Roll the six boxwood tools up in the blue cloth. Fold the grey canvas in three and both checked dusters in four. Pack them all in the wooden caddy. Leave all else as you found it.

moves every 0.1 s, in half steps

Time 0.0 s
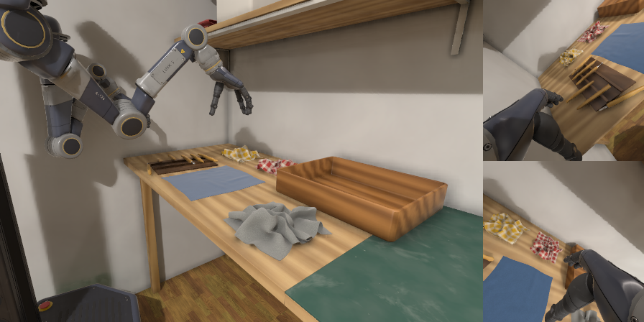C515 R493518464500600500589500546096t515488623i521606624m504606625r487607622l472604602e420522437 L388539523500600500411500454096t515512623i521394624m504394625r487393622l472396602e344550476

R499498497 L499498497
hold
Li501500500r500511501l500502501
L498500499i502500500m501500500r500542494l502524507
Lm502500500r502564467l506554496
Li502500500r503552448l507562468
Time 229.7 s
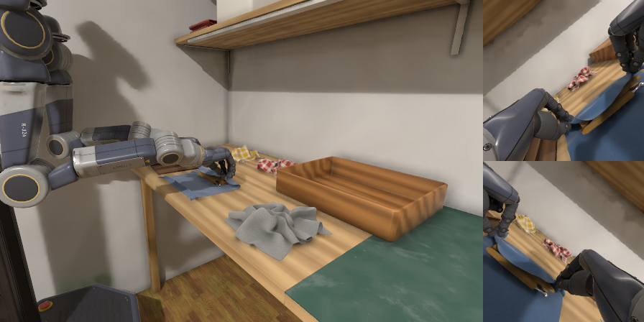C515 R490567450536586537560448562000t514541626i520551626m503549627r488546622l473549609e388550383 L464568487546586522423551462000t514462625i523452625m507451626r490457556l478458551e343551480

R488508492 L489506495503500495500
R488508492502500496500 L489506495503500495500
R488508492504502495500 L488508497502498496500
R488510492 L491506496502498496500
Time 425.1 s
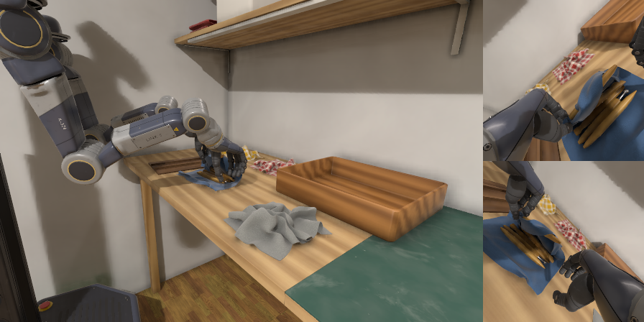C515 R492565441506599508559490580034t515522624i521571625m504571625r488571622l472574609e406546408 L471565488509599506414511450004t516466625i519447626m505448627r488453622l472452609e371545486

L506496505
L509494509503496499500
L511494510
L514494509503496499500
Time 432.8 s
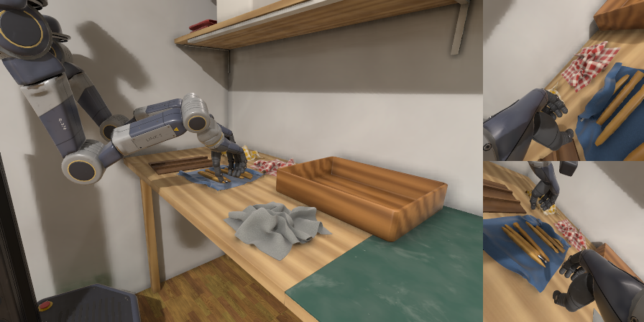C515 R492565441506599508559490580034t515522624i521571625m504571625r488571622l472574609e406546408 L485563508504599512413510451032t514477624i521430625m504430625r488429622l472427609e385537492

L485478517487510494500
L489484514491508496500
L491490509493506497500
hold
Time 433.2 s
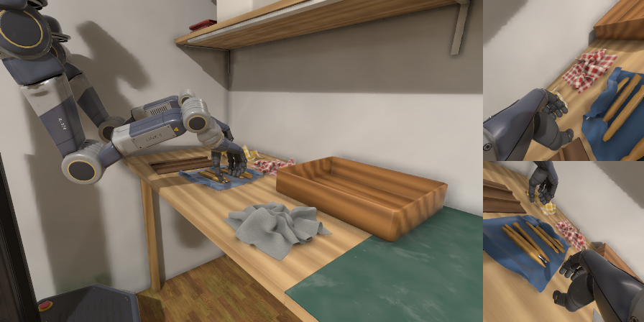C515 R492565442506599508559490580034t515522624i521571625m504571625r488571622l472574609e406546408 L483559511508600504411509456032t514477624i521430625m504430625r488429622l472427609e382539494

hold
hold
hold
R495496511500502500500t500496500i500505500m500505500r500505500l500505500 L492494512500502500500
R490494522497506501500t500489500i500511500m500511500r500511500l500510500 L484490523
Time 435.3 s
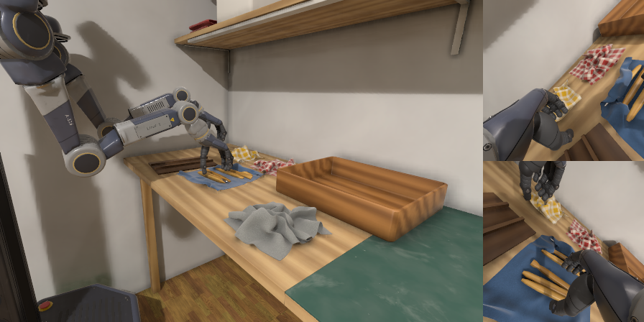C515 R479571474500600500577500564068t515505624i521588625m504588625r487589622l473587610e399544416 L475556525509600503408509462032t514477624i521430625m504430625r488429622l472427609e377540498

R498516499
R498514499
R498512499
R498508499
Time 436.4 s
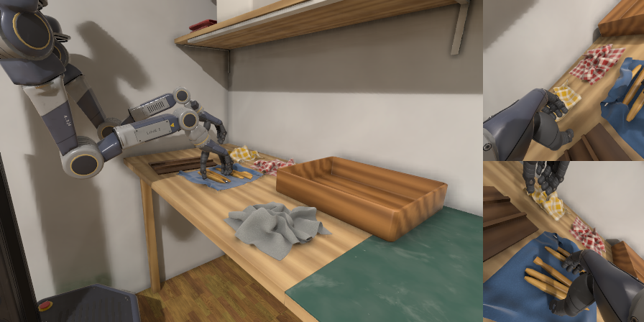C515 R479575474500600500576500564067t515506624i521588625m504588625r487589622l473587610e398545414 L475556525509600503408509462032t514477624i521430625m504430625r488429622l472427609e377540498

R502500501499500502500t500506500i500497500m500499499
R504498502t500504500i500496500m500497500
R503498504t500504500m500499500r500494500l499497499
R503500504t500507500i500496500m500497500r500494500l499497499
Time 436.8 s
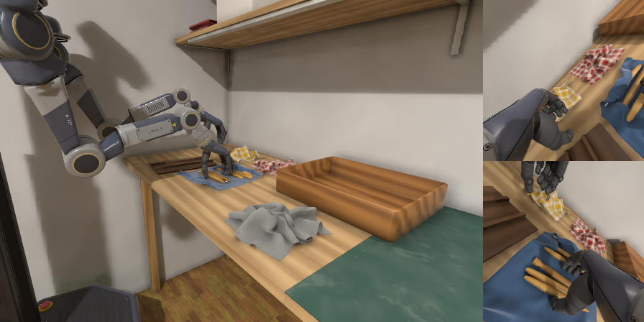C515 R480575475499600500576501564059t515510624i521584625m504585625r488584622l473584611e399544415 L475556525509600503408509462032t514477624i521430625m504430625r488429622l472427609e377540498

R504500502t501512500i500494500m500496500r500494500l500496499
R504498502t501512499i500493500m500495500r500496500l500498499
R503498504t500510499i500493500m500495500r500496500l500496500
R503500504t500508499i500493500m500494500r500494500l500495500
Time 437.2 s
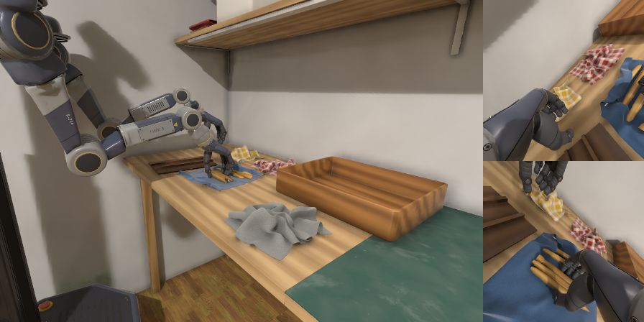C515 R481575476499600500576501564041t516522624i521577625m504580625r488578622l473579609e400543416 L475556525509600503408509462032t514477624i521430625m504430625r488429622l472427609e377540498

R504500502t500507499i500494499m500494499r500494500l500494500
R504500502t500504500m500496500r500495500l500495500
R503500504t500507499i500494499m500497500r500498499
Rt500504499i500496500r500498499l500498500
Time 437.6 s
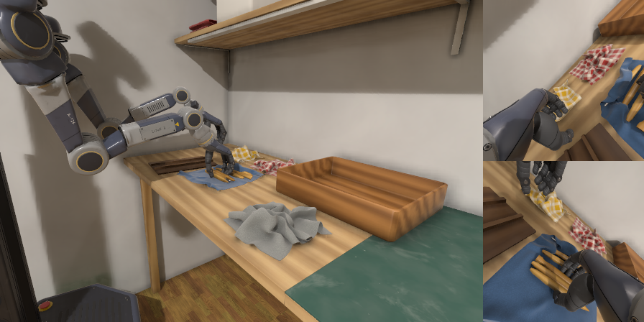C515 R482575477499600500576501564038t515522624i521575625m504575625r487572622l473573610e401543417 L475556525509600503408509462032t514477624i521430625m504430625r488429622l472427609e377540498

R502500501t500508499i500495500m500498500r500498499
R504500502t500505499i500496500m500499500r500499500
R504500502t500508499i500495499m500498500
R502500501t501509498
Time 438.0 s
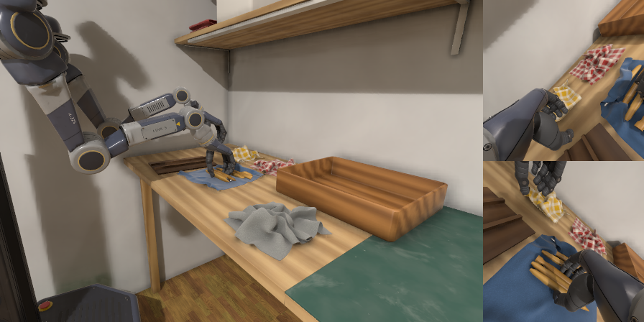C515 R482575477499600500576501564038t515522624i521574625m504574625r487572621l473572609e401542418 L475556525509600503408509462032t514477624i521430625m504430625r488429622l472427609e377540498

Rt501511498i500492499m500496500l500498500
hold
Rt500507499i500494499m500497499
Rt500510498i499493499m500497499r500499500
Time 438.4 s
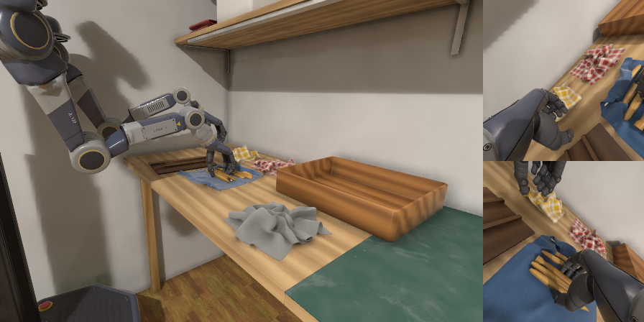C515 R483575477499600500576501564037t515522624i521574626m504573626r487572621l473570609e401542418 L475556525509600503408509462032t514477624i521430625m504430625r488429622l472427609e377540498

hold
Rt500511498r500499500
Ri500493499
Rr500499500
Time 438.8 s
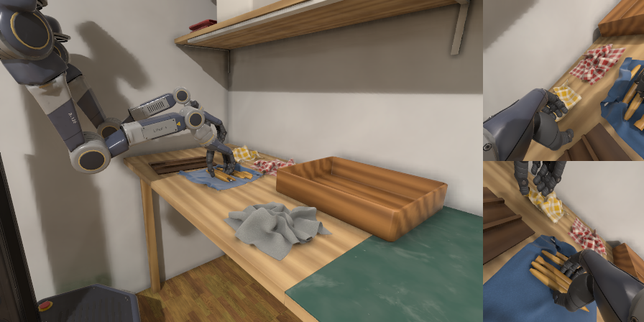C515 R483575477499600500576501564037t515522624i521574626m504573625r487572621l473570609e401542418 L475556525509600503408509462032t514477624i521430625m504430625r488429622l472427609e377540498

hold
hold
hold
hold
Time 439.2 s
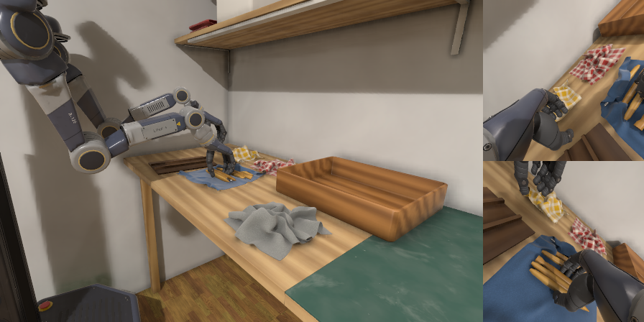C515 R483575477499600500576501564037t515522624i521574626m504573625r487571622l473570609e401542418 L475556525509600503408509462032t514477624i521430625m504430625r488429622l472427609e377540498

hold
hold
hold
hold
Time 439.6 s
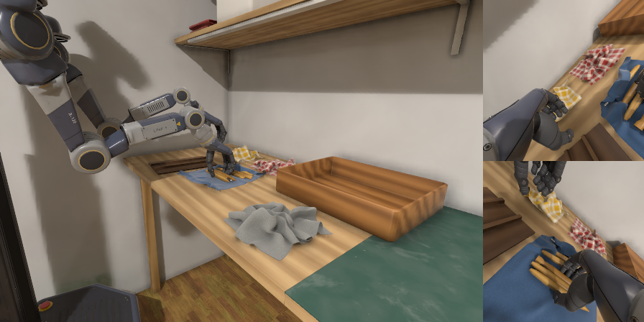C515 R483575477499600500576501564037t515522624i521574626m504573625r487571622l473570609e401542418 L475556525509600503408509462032t514477624i521430625m504430625r488429622l472427609e377540498

hold
hold
hold
hold
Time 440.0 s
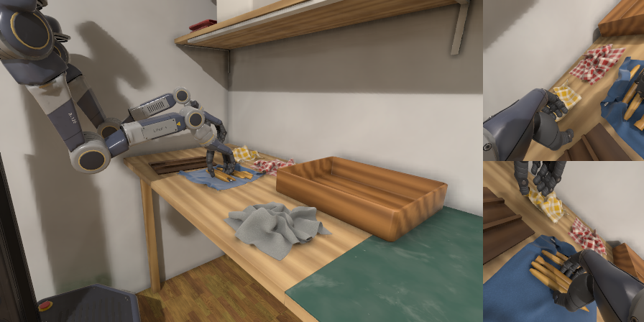C515 R483575477499600500576501564037t515522624i521574626m504573625r487571622l473570609e401542418 L475556525509600503408509462032t514477624i521430625m504430625r488429622l472427609e377540498

hold
hold
hold
hold
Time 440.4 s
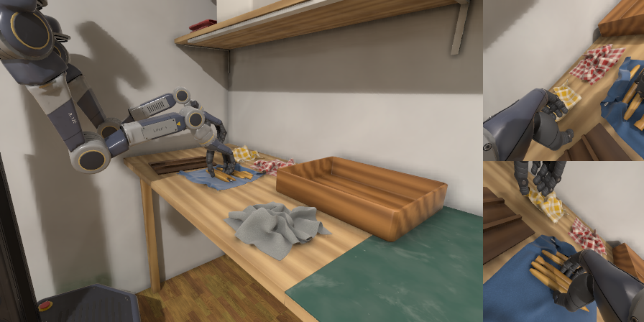C515 R483575477499600500576501564037t515522624i521574626m504573625r487571622l473570609e401542418 L475556525509600503408509462032t514477624i521430625m504430625r488429622l472427609e377540498

hold
hold
hold
hold
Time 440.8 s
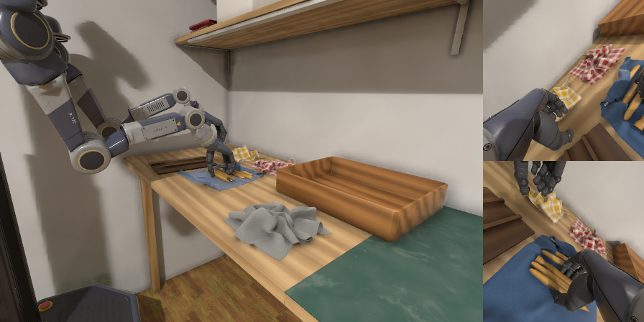C515 R483575477499600500576501564037t515522624i521574626m504573625r487571622l473570609e401542418 L475556525509600503408509462032t514477624i521430625m504430625r488429622l472427609e377540498

hold
hold
hold
hold
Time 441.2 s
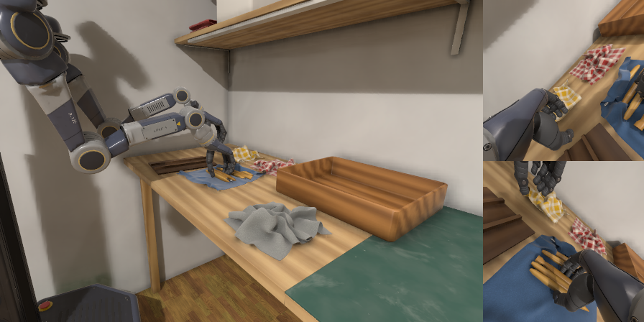C515 R483575477499600500576501564037t515522624i521574626m504573625r487571622l473570609e401542418 L475556525509600503408509462032t514477624i521430625m504430625r488429622l472427609e377540498

hold
hold
hold
hold
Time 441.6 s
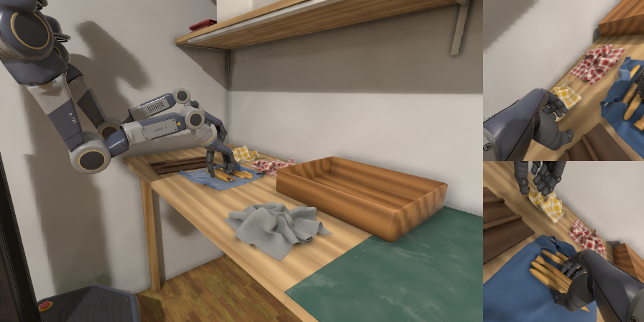C515 R483575477499600500576501564037t515522624i521574626m504573625r487571622l473570609e401542418 L475556525509600503408509462032t514477624i521430625m504430625r488429622l472427609e377540498

hold
hold
hold
hold
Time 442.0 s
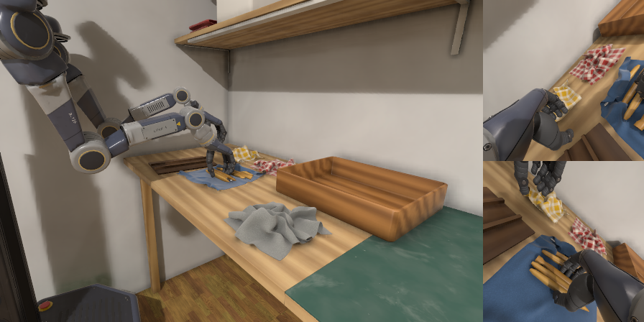C515 R483575477499600500576501564037t515522624i521574626m504573625r487571622l473570609e401542418 L475556525509600503408509462032t514477624i521430625m504430625r488429622l472427609e377540498

hold
hold
hold
hold
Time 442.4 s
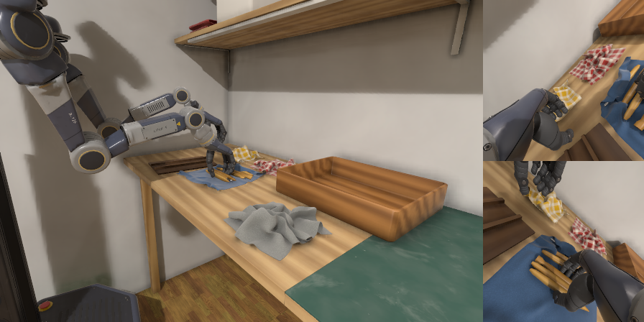C515 R483575477499600500576501564037t515522624i521574626m504573625r487571622l473570609e401542418 L475556525509600503408509462032t514477624i521430625m504430625r488429622l472427609e377540498

hold
hold
hold
hold
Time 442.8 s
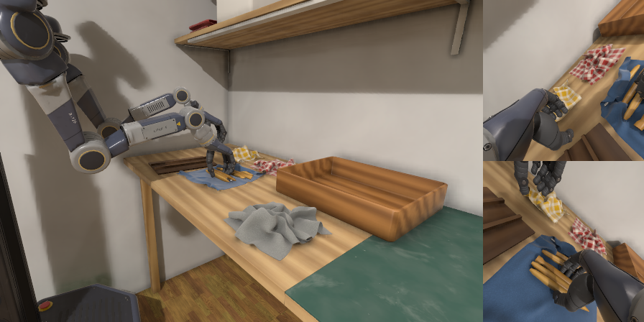C515 R483575477499600500576501564037t515522624i521574626m504573625r487571622l473570609e401542418 L475556525509600503408509462032t514477624i521430625m504430625r488429622l472427609e377540498

hold
hold
hold
hold
Rt501511498
hold
hold
hold
Rt500511498
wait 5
R501496498503500495500
R501492498506500492500
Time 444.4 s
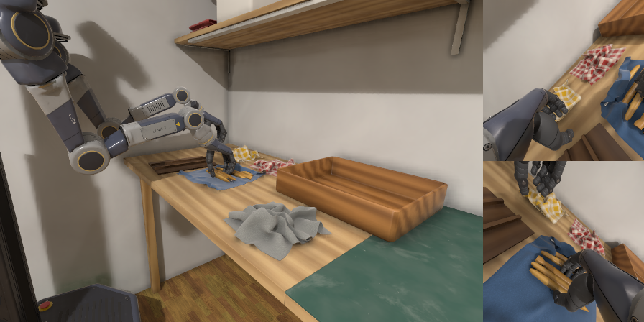C515 R483574477502600501576498564037t515522624i521573626m504573625r487571622l473570609e401543418 L475556525509600503408509462032t514477624i521430625m504430625r488429622l472427609e377540498

R500490500509500491500
R500490500510500489500r500499500
R504492502510500489500i500493499m500496500r500499500l500498500
R507496503510500489500t501503500i500496499m500498500l500497500
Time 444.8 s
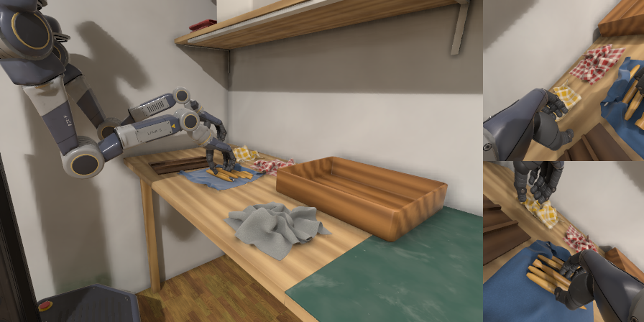C515 R484572478509599508576488564025t515529623i521568625m504570625r487570621l473569609e399544414 L475556524509600503408509462032t514477624i521430625m504430625r488429622l472427609e377540498

R508496506510500489500t501502500m500498500
R509498509507500490500t500502500i500498500r500499500l500498500
R511500510506500492500t500503500i500498500m500498500l500500499
R511500510505500494500t500504499i500497500m500498500l500501500
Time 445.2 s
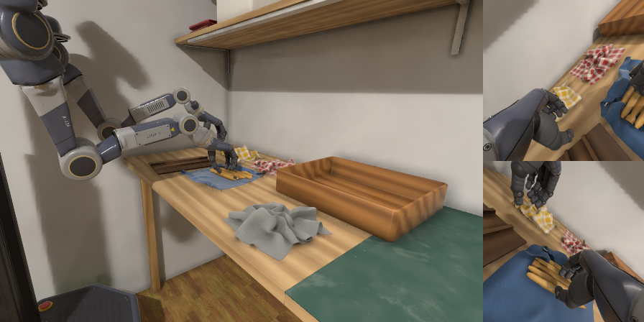C515 R487572480516598513575480563021t515531623i521565625m504568625r487569621l473567609e398545412 L475556525509600503408509462032t514477624i521430625m504430625r488429622l472427609e377540498

R510502507504498495500t501506499i500497500m500497500r500499500l500501500
R510504507504498495500t501506499i500496500m500497500r500499500
R508502506t500505499r500499500
R506502505501498498500t500504499i500497499m500497499r500499500
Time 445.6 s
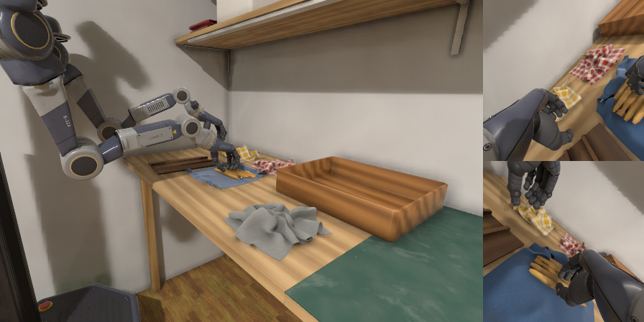C515 R489572482518597515574476564011t516537622i521561624m504565625r488568621l473568609e399545413 L475556525509600503408509462032t514477624i521430625m504430625r488429622l472427609e377540498

R503502504501498498500t499490503i500504501m500500501r500497500
R500500500t499488503m500501501
Rt499486503
Rt500496501
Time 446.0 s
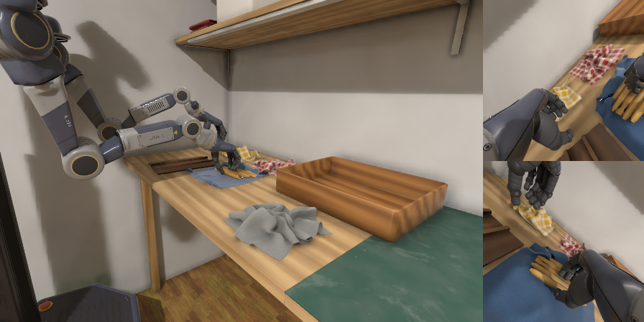C515 R489573483518597516573476564025t515525625i521565625m504565626r488566621l473568609e399545413 L475556525509600503408509462032t514477624i521430625m504430625r488429622l472427609e377540498

Rt500501500
hold
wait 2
Rt500501500
hold
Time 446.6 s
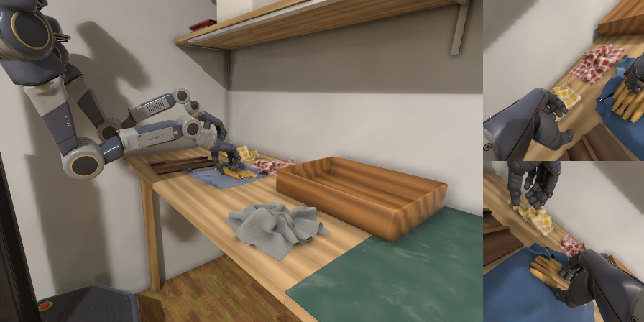C515 R489573483518597516573476564023t515528625i521565625m504565626r488566621l473568609e399545413 L475556525509600503408509462032t514477624i521430625m504430625r488429622l472427609e377540498

Rt500499500i500502500m500502500r500502500l500502500
R499494497t500497500i500503500m500503500r500503500l500503500e497496510
R499486497499500502500r500503500
R498480499
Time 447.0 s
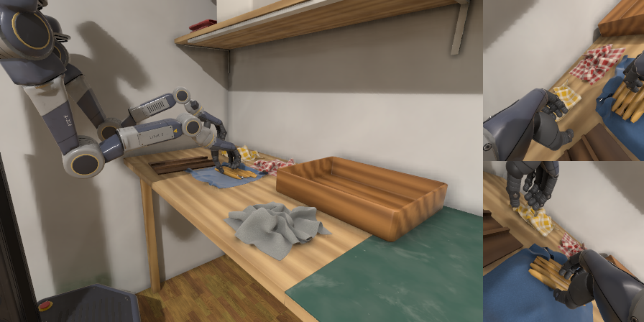C515 R489571482517597515573477564028t515525625i521568625m504568626r488568621l473571609e399544414 L475556525509600503408509462032t514477624i521430625m504430625r488429622l472427609e377540498

R501476498499500502500
R500476496498500504500
R500478496t500499500i500501500m500501500r500501500l500501500
R508480493497500501500t500498500i500502500m500502500r500502500l500502500
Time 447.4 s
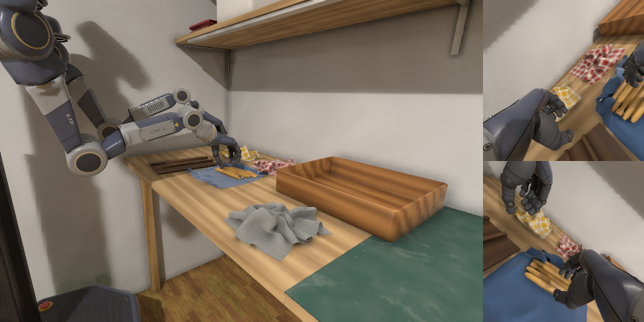C515 R490566482516598514574479564029t515525625i521569625m504569626r487569621l473571609e400543416 L475556525509600503408509462032t514477624i521430625m504430625r488429622l472427609e377540498

R518482486497498501500
R532484480496496503500
R544486473498496504500
R556484467498494504500
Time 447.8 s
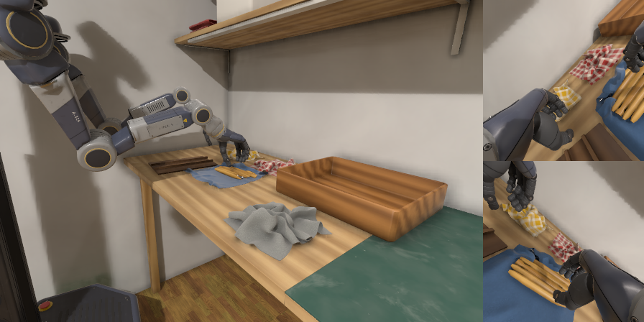C515 R498563477513598513572482567032t515523625i521570626m504570626r487571621l473573609e405541420 L475556525509600503408509462032t514477624i521430625m504430625r488429622l472427609e377540498

R565486463496494503500
R570486461497494501500
R569488458499492502500
R566488461499492502500
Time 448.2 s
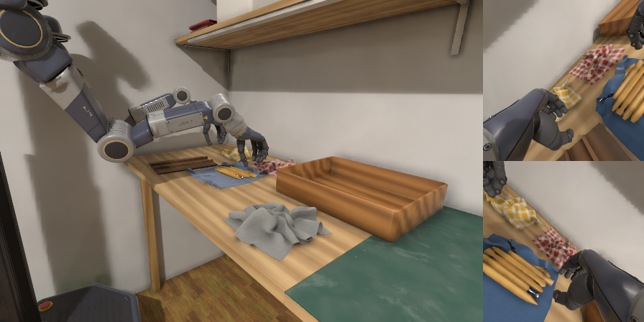C515 R513561468510599511569485571032t515523625i521570626m504570626r487571621l473573609e418535423 L475556525509600503408509462032t514477624i521430625m504430625r488429622l472427609e377540498

R561488465497494501500
R550490471497496501500
R536492477500496500500
R520496487
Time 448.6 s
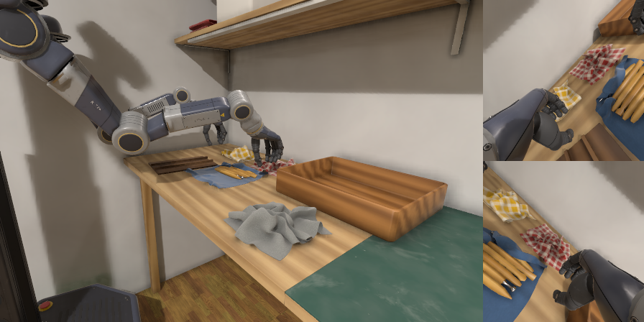C515 R523559463509599511566486574032t515523625i521570626m504570626r487571621l473573609e429530423 L475556525509600503408509462032t514477624i521430625m504430625r488429622l472427609e377540498

hold
R499498497
hold
Rt500499500i500501500m500501500r500501500l500501500
R495500506496500503500t500490500i500510500m500510500r500510500l500509500
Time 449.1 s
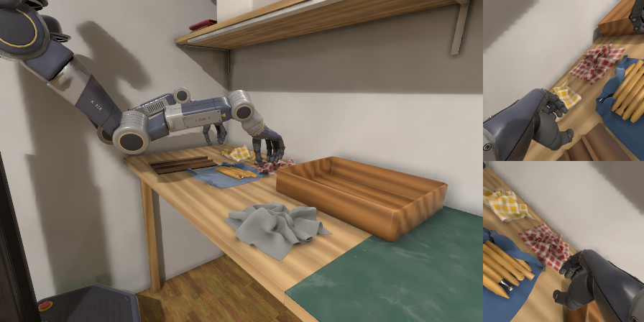C515 R524559462509599510566486574033t515523625i521571626m504571626r487571622l473573609e430529423 L475556524509600503408509462032t514477624i521430625m504430625r488429622l472427609e377540498

R488502516493502505500t500482500i500518500m500516500r500514501l500518499
R484502523492502507500t500483500i500517500m500516500r500514500l500516499e500488518
R481502526492502507500m500510499r500511500e499486520
R477504529491502509500
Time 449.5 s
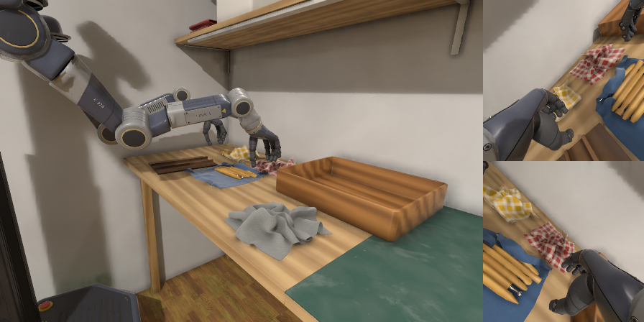C515 R520560468504600504568494573069t515505625i521589626m504588625r487588622l473591608e430527426 L475556525509600503408509462032t514477624i521430625m504430625r488429622l472427609e377540498

R478506532488502510500
R478506532488502510500m500501500
R478506532488502510500
R479506530491502509500
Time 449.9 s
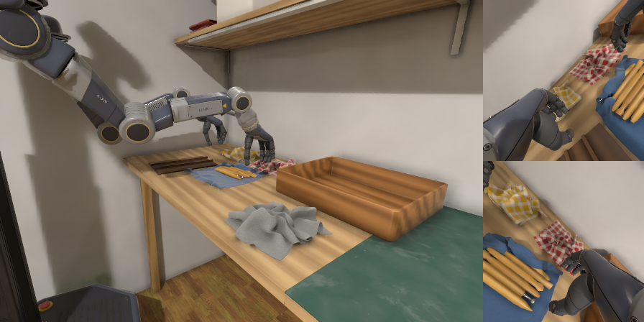C515 R515562474496600495569506572070t515504625i521589626m504589625r487590622l473591608e430524429 L475556525509600503408509462032t514477624i521430625m504430625r488429622l472427609e377540498

R480506528492502507500t500496500i500504500m500504501r500504500l500504499
R482508527493502505500t500495500i500505500m500505501r500505500l500505498
R483510525495502506500m500504500
R484510523495502506500
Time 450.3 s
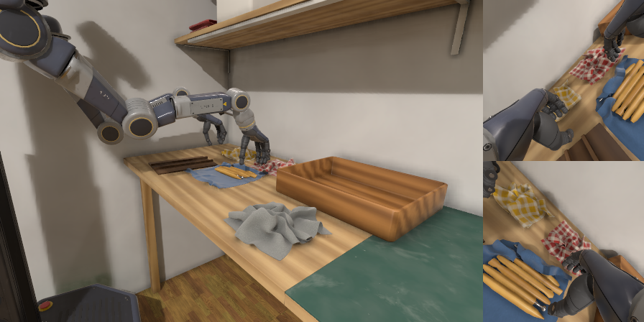C515 R512564480491599491569513571079t515500625i521594626m504594626r487594622l473594607e431521432 L475556525509600503408509462032t514477624i521430625m504430625r488429622l472427609e377540498

R485512522496504505500
R487514518496504503500
R489514513
R494512508499500502500
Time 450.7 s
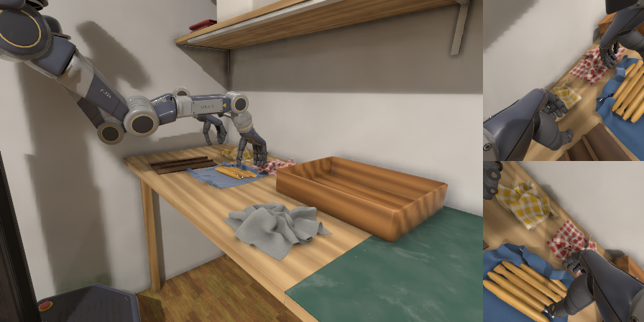C515 R509567484488599488571517569080t515499625i521594626m504594625r487595622l473594607e431519433 L475556525509600503408509462032t514477624i521430625m504430625r488429622l472427609e377540498

R496514503
R498514499
R496514498
R498510499
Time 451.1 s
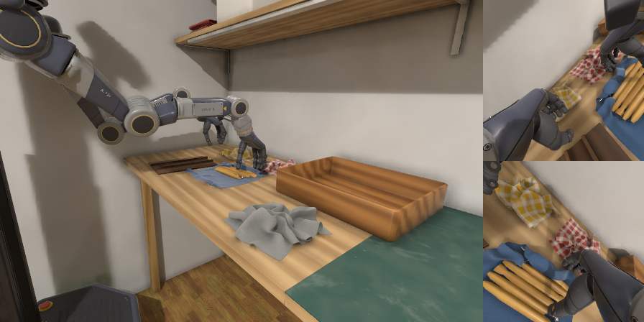C515 R509571485487598488570517569080t515499625i521594626m504594625r487595622l473594607e432519433 L475556525509600503408509462032t514477624i521430625m504430625r488429622l472427609e377540498

R498508499
R498504499
hold
hold
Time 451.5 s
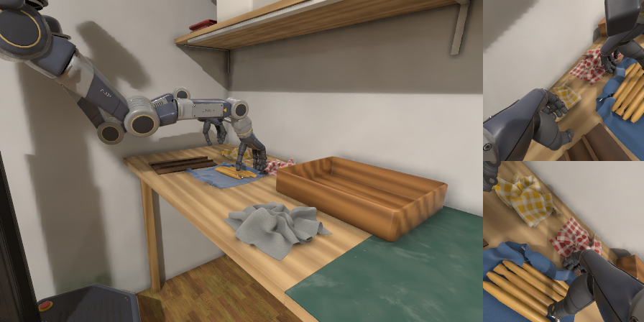C515 R509572485487598488570518569080t515499625i521594626m504594625r487595622l473594607e432519432 L475556525509600503408509462032t514477624i521430625m504430625r488429622l472427609e377540498

hold
hold
R493500492501500498500
R486500487
R485500486501500498500
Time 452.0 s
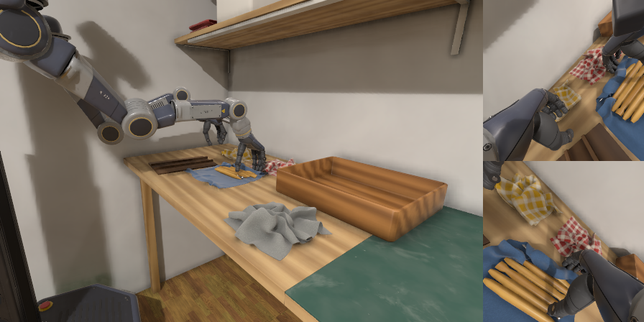C515 R508572483488599488571517569080t515499625i521594626m504594625r487595622l473594607e430522432 L475556525509600503408509462032t514477624i521430625m504430625r488429622l472427609e377540498

R485498486503500499500
R488498488503500499500
R489496490501500498500
R488494492501500498500
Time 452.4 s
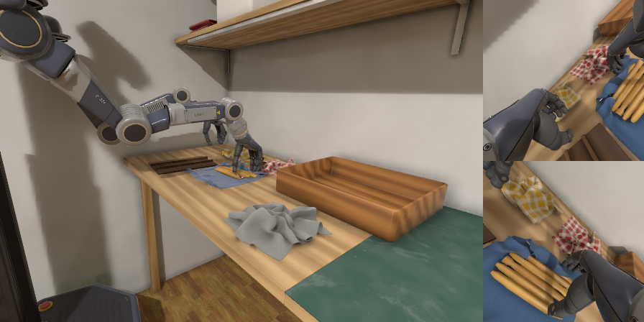C515 R506572481489599490571515569080t515499625i521594626m504594625r487595622l473594607e426525431 L475556525509600503408509462032t514477624i521430625m504430625r488429622l472427609e377540498

R490492493
R493490492504500497500
R491492491
R491494491504500497500
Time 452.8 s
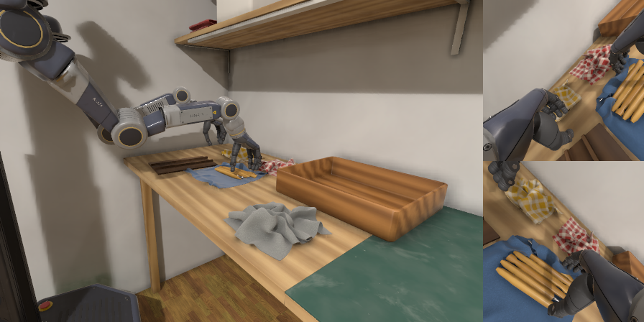C515 R504570480491599491571512569080t515499625i521594626m504594625r487595622l473594607e424528430 L475556525509600503408509462032t514477624i521430625m504430625r488429622l472427609e377540498

R491494491504500497500
R490496488504500497500
R488498488502500496500
R486500487502500496500
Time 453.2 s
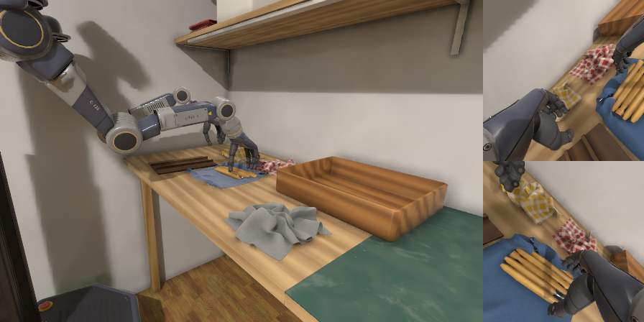C515 R502569478493600494571509569080t515499625i521594626m504594625r487595622l473594607e420531428 L475556525509600503408509462032t514477624i521430625m504430625r488429622l472427609e377540498

R486500487504500497500
R486502487504500497500
R485502486e482510496
R483500485
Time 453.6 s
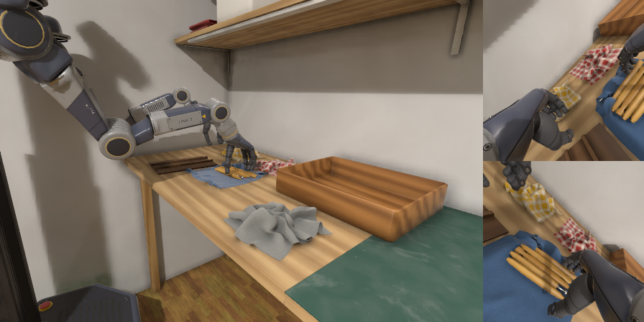C515 R499570475496600496571506570080t515499625i521594626m504594625r487595622l473594607e416534426 L475556525509600503408509462032t514477624i521430625m504430625r488429622l472427609e377540498

R484500483501500498500
R486500487
R487500489
hold
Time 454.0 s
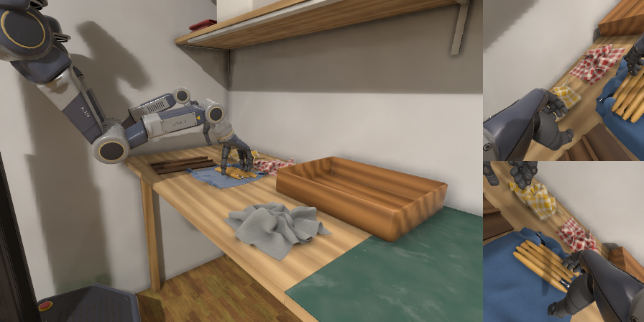C515 R496570473497600496572505570080t515499625i521594626m504594625r487595622l473594607e413537424 L475556525509600503408509462032t514477624i521430625m504430625r488429622l472427609e377540498

R497500496
hold
hold
R509496500503498499500t500502500i500497500m500496500r500497500l499496502 L504500495499498502500t501496500i500503500m500504500r500504500l500504500
R520490501503494499500t500510500i500489500m500488500r500489500l499488502 L509502491496494503500t501495500i500504500m500505500r500505500l500505500
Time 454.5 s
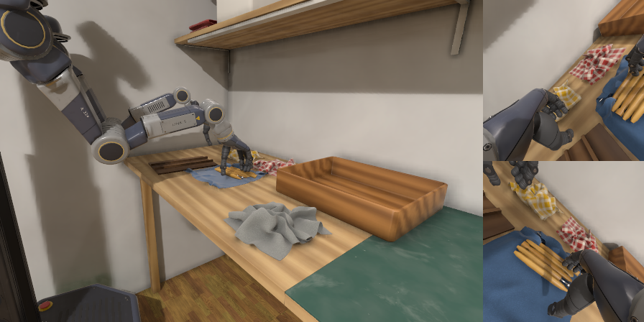C515 R497570473497600497571505570079t515499625i521594626m504593625r487594622l473594608e414537424 L475556524508600503408508462031t515476624i521430625m504430625r488430622l472428609e378540498

R528488502501492498500i500489500m500488500r500489500l500488502 L512504488496490503500m500505500
R531486504501490498500t500509500i500489500m500488500r500489500l500490500 L514504489496490503500t500498500i500501500m500501500
R535484506504488497500t500509500i500496500m500495500r500495500l500497499 L515504487494488504500t501491498i500504499m500502499
R537484507504488497500t500508500i500495500m500495500r500495500l500498500 L516504486494488504500t500499500i500501500m500501500
